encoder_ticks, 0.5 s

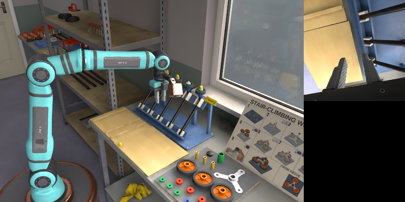R joints -59 6 91 0 83 69, 404 567 216, 0 0 -100, 18 98 0, 31. Base. Camera 1237 -387 924, -60 63 -49, 74 68 -2
1379,2120,3082,2049,2988,2832,31,0,0,2048

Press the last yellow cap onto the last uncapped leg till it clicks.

1412,2000,3308,2047,2883,2799,31,0,0,2048
